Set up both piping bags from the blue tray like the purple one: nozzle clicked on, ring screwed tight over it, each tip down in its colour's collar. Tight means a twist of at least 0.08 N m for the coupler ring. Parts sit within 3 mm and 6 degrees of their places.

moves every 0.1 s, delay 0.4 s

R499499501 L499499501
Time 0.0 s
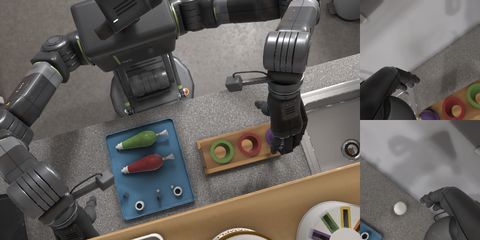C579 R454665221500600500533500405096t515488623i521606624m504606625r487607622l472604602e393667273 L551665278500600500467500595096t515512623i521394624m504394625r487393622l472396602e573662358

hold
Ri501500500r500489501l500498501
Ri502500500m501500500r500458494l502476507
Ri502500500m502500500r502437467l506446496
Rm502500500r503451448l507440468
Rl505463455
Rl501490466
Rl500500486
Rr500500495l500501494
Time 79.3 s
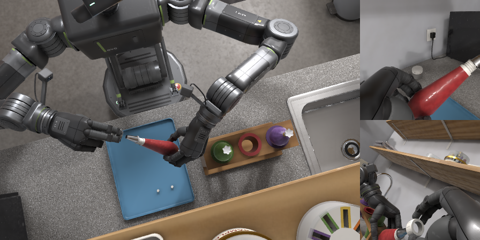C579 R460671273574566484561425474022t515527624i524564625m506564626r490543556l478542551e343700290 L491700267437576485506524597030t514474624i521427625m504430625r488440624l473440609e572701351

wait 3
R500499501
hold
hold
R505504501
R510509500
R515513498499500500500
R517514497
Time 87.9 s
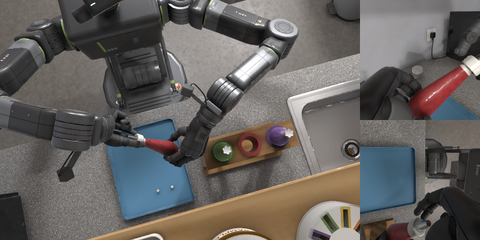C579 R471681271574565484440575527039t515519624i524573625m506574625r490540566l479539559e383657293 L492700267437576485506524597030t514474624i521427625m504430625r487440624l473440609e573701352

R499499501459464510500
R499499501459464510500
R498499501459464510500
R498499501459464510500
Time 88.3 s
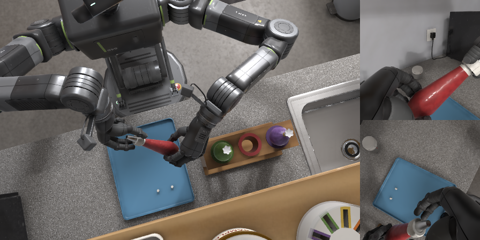C579 R471681271574565484437560451039t515519624i524573625m506574625r490540566l479539559e377655296 L491700267437576485506524597030t514474624i521427625m504430625r487440624l473440609e572701351

R498499501459463510500
R499499500459463510500e464526499
R499499500459464509500
R499499501459464509500
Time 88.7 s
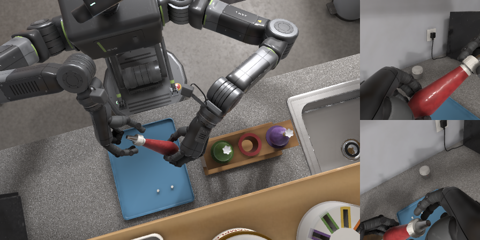C579 R471681271574565484472509405039t515519624i524573625m506574625r490540566l479539559e365660296 L491700267437576485506524597030t514474624i521427625m504430625r487440624l473440609e572701351

R498499501459464509500
R498499500460465509500e476519507
R499499500462467509500
R499497500474477505500
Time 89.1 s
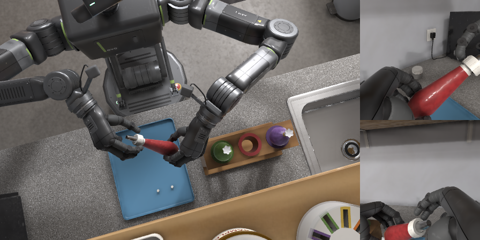C579 R471681271574566484525452416039t515519624i524573625m506574625r490540566l479539559e351672295 L491700267437576485506524597030t514474624i521427625m504430625r487440624l473440609e572701351

hold
R500498500498498500500
hold
hold
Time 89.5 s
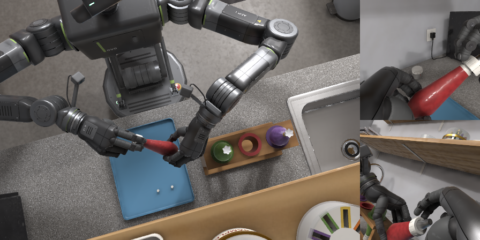C579 R470681272573566484557427462039t515519624i524573625m506574625r490540566l479539559e344675297 L491700267437576485506524597030t514474624i521427625m504430625r487440624l473440609e572701352

Rt500504500i500496500m500496500
R499498501501501501500t500505500m500495500
Ri500495500m500495500
R500498501t500504500i500495500m500495500
Rt500503500i500495500m500495500
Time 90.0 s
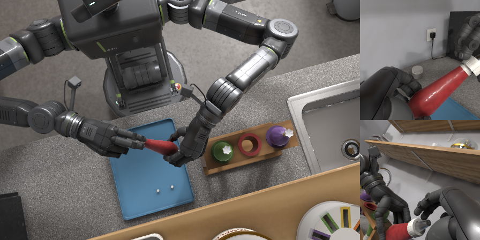C579 R470681271574565484559426468039t515519624i524573625m506573625r490540566l479539559e343674299 L491700267437576485506524597030t514474624i521427625m504430625r487440624l473440609e572701352

Rt500503500i500495500m500495500
Rt500499500i500495500m500495500
R500499501502502499500t500502500i499499500m500499500
R500500502514513497500t501509498i499498499m500498498r500500498l500501499
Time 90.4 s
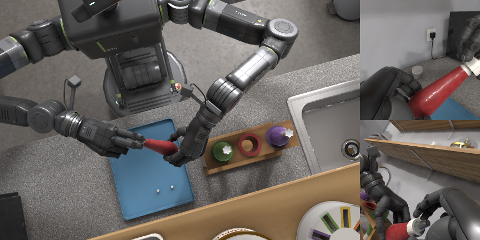C579 R470680271573566484559426467028t515524624i524568625m506568625r490540566l479539559e344672300 L491700267437576485506524597030t514474624i521427625m504430625r487440624l473440609e572701352

R499500501527524493500t502516496i499496498m500496497r500500497l501500498e508511487
R499499500535532491500t502516496i499494498m499494497r500500497l501500497
R500498501537535490500i499492498m499493498r500500497l501501497
R501498502539536490500r500500497l501500497e531471497
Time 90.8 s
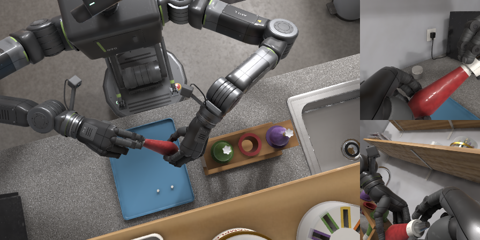C579 R471680271573566484558427463025t514524624i524564626m506564626r490540566l479539559e344675298 L491700267437576485506524597030t514474624i521427625m504430625r487440624l473440609e572701352

R501499502540536490500r500500497l500500498
R500499501540536491500r500500497l500500498
R499499501541537491500
R499499501541537490500r500501497l500501498e536475503
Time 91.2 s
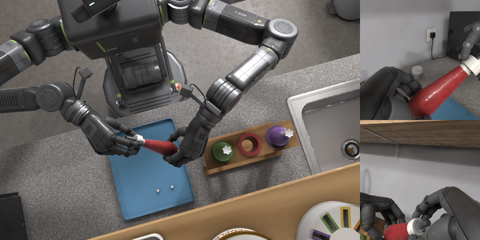C579 R470681271574566484528449419022t515527624i524565625m506564625r490540563l479539556e350673295 L491700267437576485506524597030t514474624i521427625m504430625r487440624l473440609e572701351

R500499502540536490500
R500499501540536491500
R499499501540536491500r499501499l500501499
R499499501541537490500
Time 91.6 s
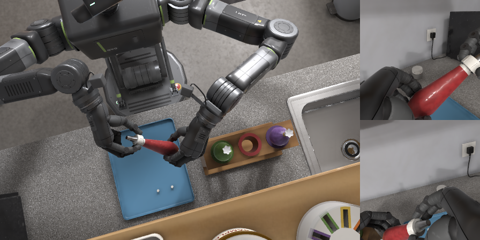C579 R471681271574566484476503403022t515527624i524564625m506564625r490540559l479539553e364661295 L491700267437576485506524597030t514474624i521427625m504430625r487440624l473440609e572701351

R499499501541536490500
R499499501540536490500r500502499l500501499
R498499501540536490500e510507493
R498499501539536490500
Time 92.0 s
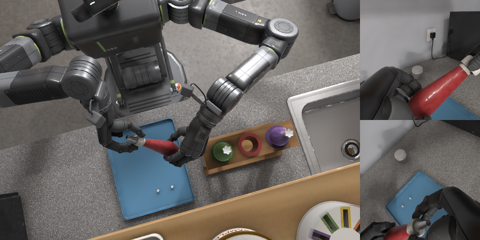C579 R471681271573566484436560452022t515527624i524564625m506564625r490541557l478541551e379656295 L491700267437576485506524597030t514474624i521427625m504430625r488440624l473440609e572701352

R499499501539536489500
R499499500540536489500
R498499500541536489500
R498499501540536490500
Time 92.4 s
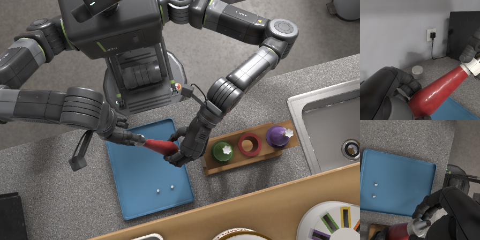C579 R471681271573566484439574528022t515527624i524564625m506564625r490543556l478542551e384658292 L492700267437576485506524597030t514474624i521427625m504430625r488440624l473440609e572701352

R498499501540536490500
R499499501539536489500e465519498
R499500501540536489500
R498500502540536489500
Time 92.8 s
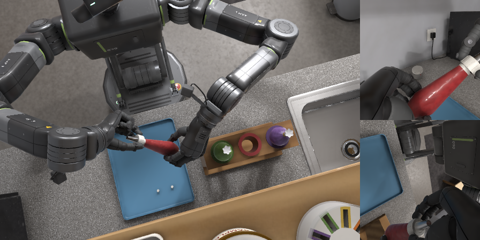C579 R471681271573566484479545587022t515527624i524564625m506564625r490543556l478542550e378666287 L492700267437576485506524597030t514474624i521427625m504430625r488440624l473440609e573701352

R498500501540536490500
R499499501539536490500
R500499502539536490500
R500500502539536489500
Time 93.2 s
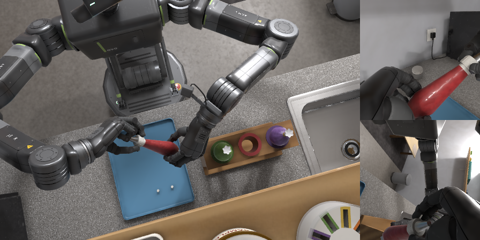C579 R471681271573566484531488594022t515527624i524564625m506564625r490543556l478542550e363674287 L491700267437576485506524597030t514474624i521427625m504430625r488440624l473440609e573701352

R500500502539536489500
R499499502529527492500
Rt507512497i498494498m500493497
R500499500503503499500t509513497i498494498m500492497
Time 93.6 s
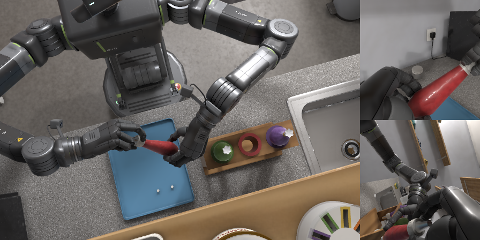C579 R471681271573566484565440547022t513527624i524564625m506564625r490543556l478542550e349677293 L491700267437576485506524597030t514474624i521427625m504430625r488440624l473440609e572701352

hold
Rt509514497
R499499502502503500500t509514497
R500498503510509498500
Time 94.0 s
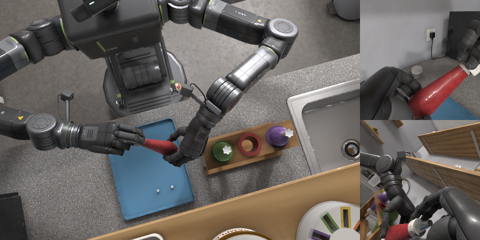C579 R471681271574566484567426505021t510527623i524563625m506565625r490543556l478542550e345672298 L491700267437576486506524597030t514474624i521427625m504430625r488440624l473440609e572701351

R500498502515513496500
R500499501511510497500
hold
Rt510514497m500491497
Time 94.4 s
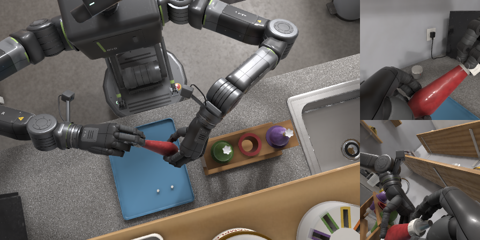C579 R471681271573566484567426500021t511527624i524563625m506565625r490543556l478542550e345670300 L491700267437576486506523597030t514474624i521427625m504430626r488440624l473440609e572701351

hold
R499499501501501500500
R499499502506506499500
R500499502514513496500 L500498501499499500500
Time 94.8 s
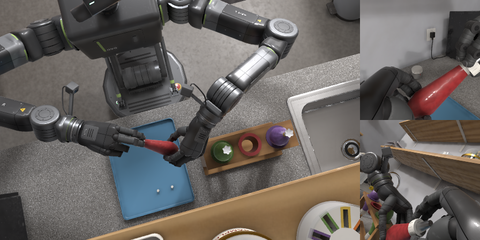C579 R471681271574566484564425484021t511527624i524563625m506565625r490543556l478542550e345667302 L491700267437576486506523597030t514474623i521427625m504430626r488440624l473440609e572701351

R500499502514513496500t510515496m499491496
hold
R499499500502502500500
hold
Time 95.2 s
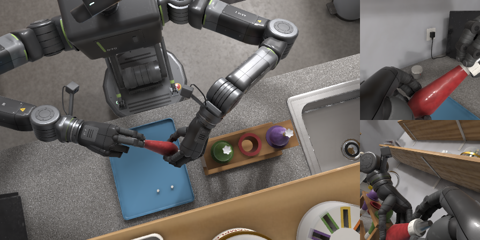C579 R471681271573566484563425480021t512527624i524563625m507565626r490543556l478542550e345665303 L491700267437576486507523597030t514474623i521427625m504430626r488440624l473440609e572701351

L499498501
R500499502502502499500
R500498502509508498500
R499499501513512497500
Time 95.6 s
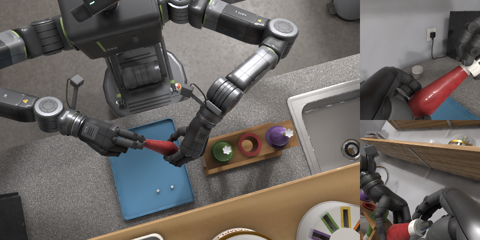C579 R471681271574566484558427464021t512527624i524562625m506565625r490543556l478542550e346660307 L491700267437576485506524597030t514474623i521427625m504430626r488440624l473440609e572701351

R499499501509509498500e505489508
hold
hold
hold
